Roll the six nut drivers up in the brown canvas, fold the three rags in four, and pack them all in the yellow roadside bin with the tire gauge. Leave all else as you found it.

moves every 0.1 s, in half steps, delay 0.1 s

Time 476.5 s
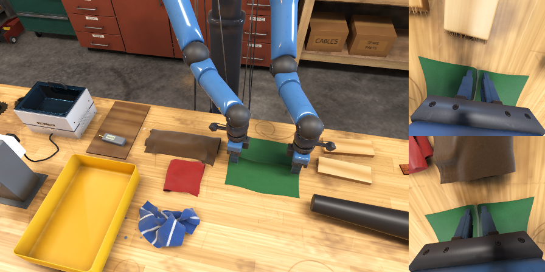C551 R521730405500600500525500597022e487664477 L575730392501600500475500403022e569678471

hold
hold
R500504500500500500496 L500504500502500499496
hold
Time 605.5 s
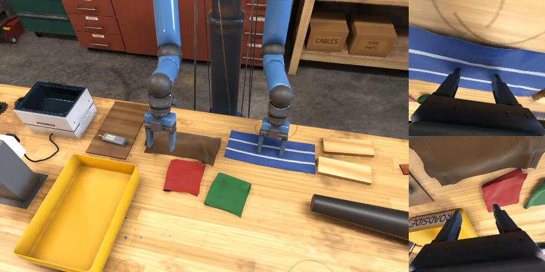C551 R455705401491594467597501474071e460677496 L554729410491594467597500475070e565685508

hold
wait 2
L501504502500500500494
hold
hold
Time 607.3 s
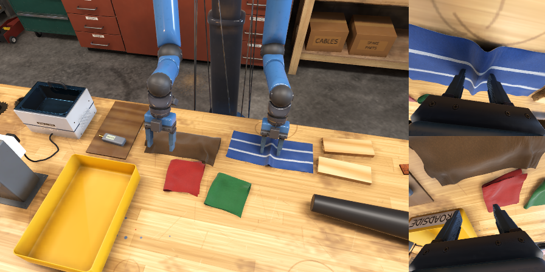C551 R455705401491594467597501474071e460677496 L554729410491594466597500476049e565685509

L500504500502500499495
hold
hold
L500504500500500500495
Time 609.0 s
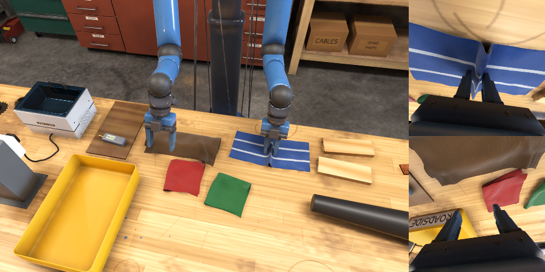C551 R455705401491594467597501474071e460677496 L554729410492594467597500476025e565685508

hold
L501504502500500500494
hold
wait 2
L503504501502500499496
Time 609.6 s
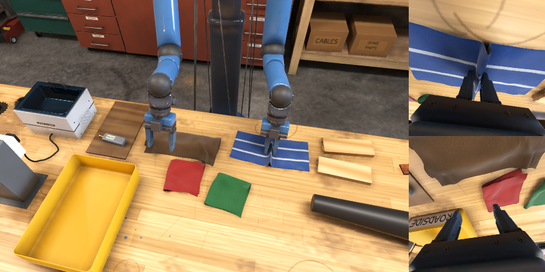C551 R455705401491594467597501474071e460677496 L554729410492594466597500476019e565685509

hold
L500504500
hold
L500504500500500500492
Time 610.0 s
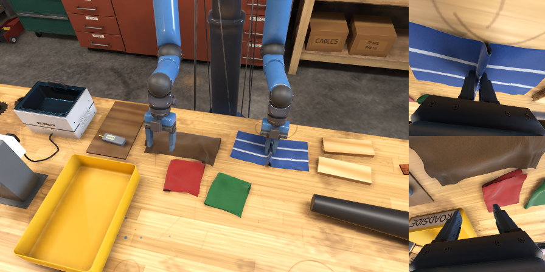C551 R455705401491594467597501475071e460677496 L554729410492594467597500476015e565685508

L500504500500500500492
hold
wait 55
L501480502
L501454502
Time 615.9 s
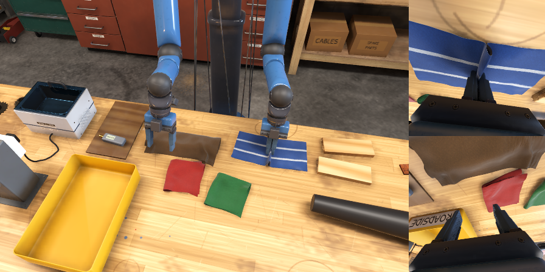C551 R455705401491594467597501474071e460677496 L554728410492594467597500476007e565685508

L502442499
L500442500
L502446499
L502450499
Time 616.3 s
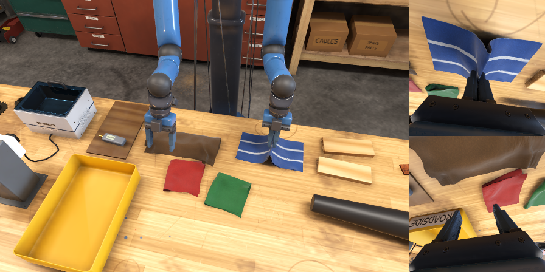C551 R455705401491594467597501474071e460677496 L555715410492594467597500476007e565685505

L504450498
L504450498
L504450500
L506450499
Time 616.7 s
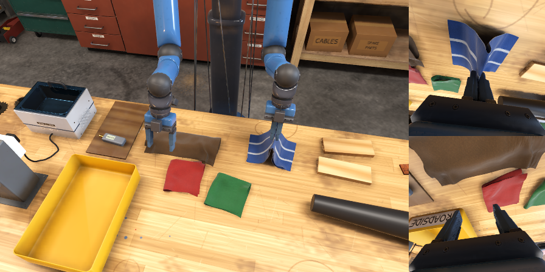C551 R455705401491594467597501474071e460677496 L555704410492594467597500476007e565684501

L517458495498500501500
L529466492
L535470491498500501500
L538470492498500501500
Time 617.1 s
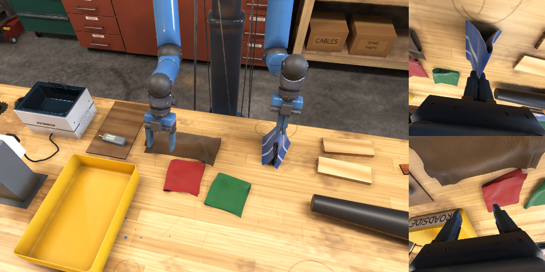C551 R455705401491594467597501474071e460677496 L561696408491594466597500476007e566683496

L538470492496500502500
L538472492
L547484488
L559498485
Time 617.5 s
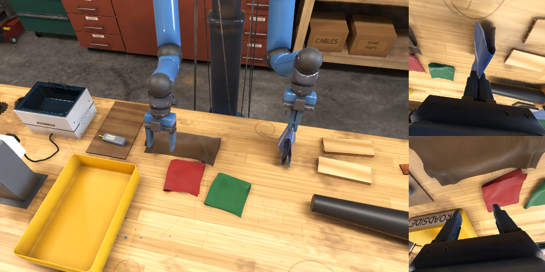C551 R455705401491594467597501474071e460677496 L570691406490593464597501476007e569682492

L567504484499500498500
L563504485
L538502492
L513500499
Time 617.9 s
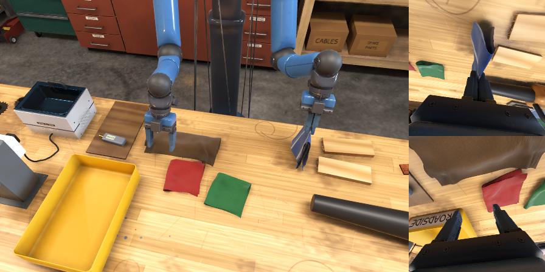C551 R455705401490594467597501475071e460677496 L582692403491593464597500475007e572681489

hold
hold
hold
hold
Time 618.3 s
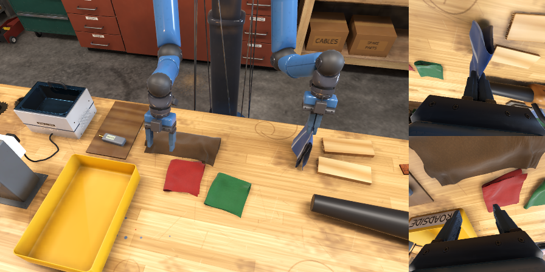C551 R455705401491594467597501474071e460677496 L582691403491593464597500476007e572681489

hold
hold
hold
hold
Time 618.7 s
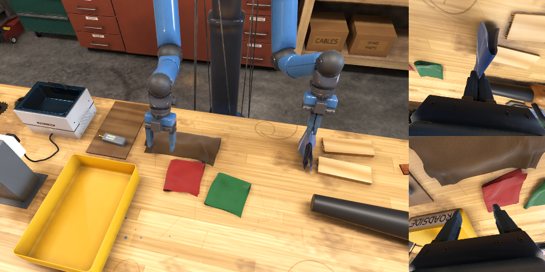C551 R455705401490594467597501475071e460677496 L582692403491593464597500476007e572681489

hold
hold
hold
hold
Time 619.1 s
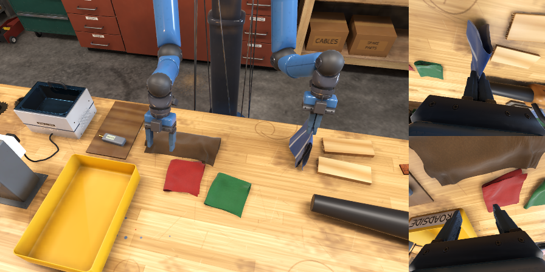C551 R455705401491594467597501474071e460677496 L582692403491593464597500476007e572681489

hold
hold
hold
hold
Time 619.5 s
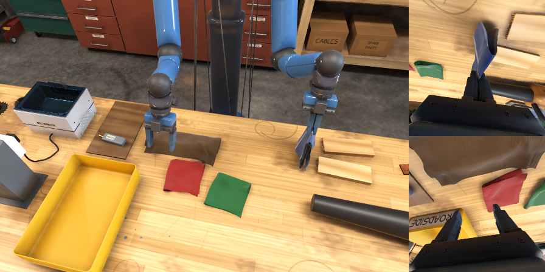C551 R455705401491594467597501474071e460677496 L582692403491593464597500476007e572681489

hold
hold
hold
hold
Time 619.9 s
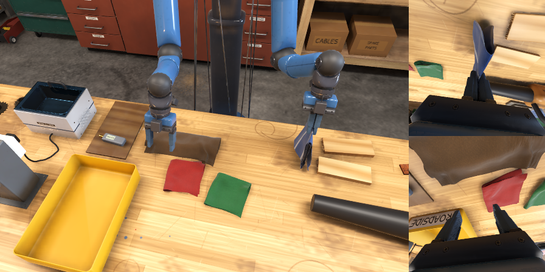C551 R455705401490594467597501474071e460677496 L582692403491593464597500476007e572681489

hold
hold
hold
hold
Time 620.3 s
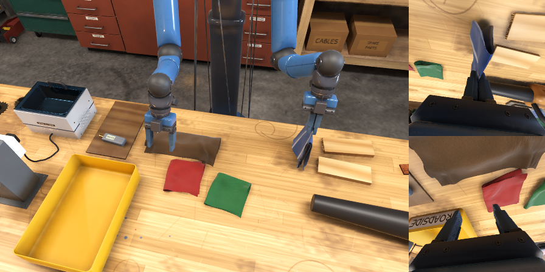C551 R455705401491594467597501474071e460677496 L582692403491593464597500476007e572681489

hold
hold
hold
hold
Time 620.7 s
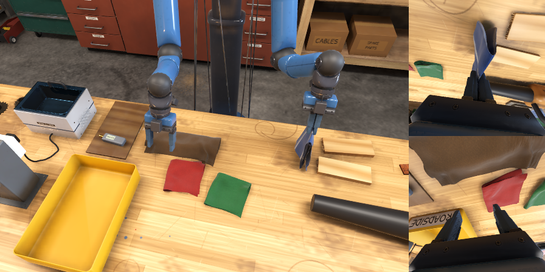C551 R455705401491594467597501474071e460677496 L582692403491593464597500476007e572681489

hold
hold
hold
hold
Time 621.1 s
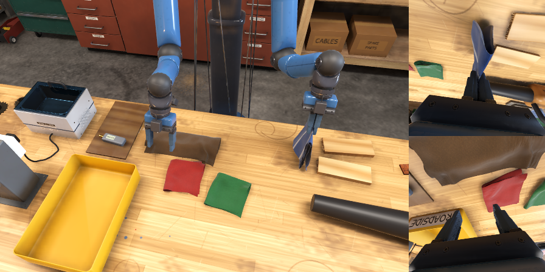C551 R455705401491594467597501474071e460677496 L582692403491593464597500476007e572681489

hold
hold
hold
hold
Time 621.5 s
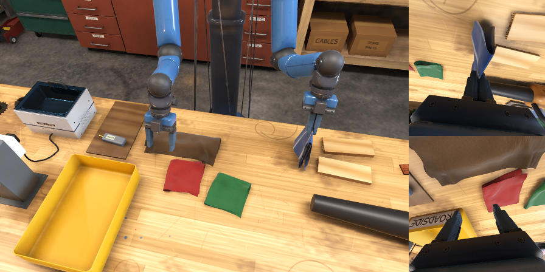C551 R455705401491594467597501474071e460677496 L582692403491593464597500476007e572681489

hold
hold
hold
hold
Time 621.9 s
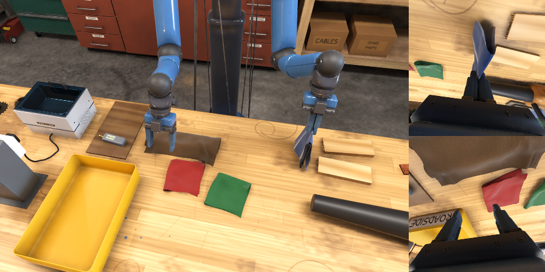C551 R455705401491594467597501474071e460677496 L582692403491593464597500476007e572681489

L494506501499500498500
L486514504498500495500
L483518505498500495500
L483518505499500494500
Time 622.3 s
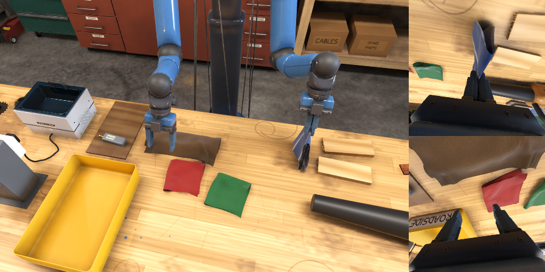C551 R455705401490594467597501474071e460677496 L580694403494593463597497476007e571682492

L475516507499500492500
L463518510500500491500
L458518510500500491500
L458518510500500491500
